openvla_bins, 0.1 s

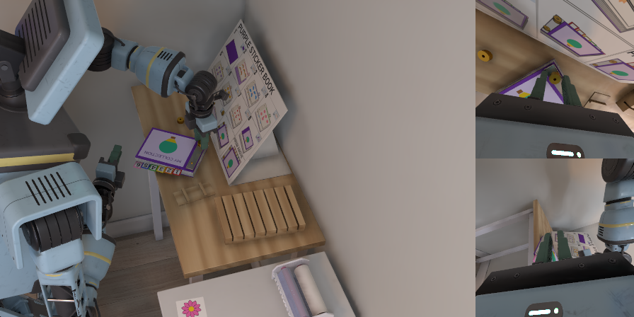R -342 -19 1723, 15 -74 65, 13 -64 -76, 12. L -108 -52 1796, -4 67 74, 49 66 -57, 29. Base. Camera 2154, 4 -68 -73

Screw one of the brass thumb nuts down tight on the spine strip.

128 128 128 128 128 128 28 128 128 128 129 101 98 68 128 128 128
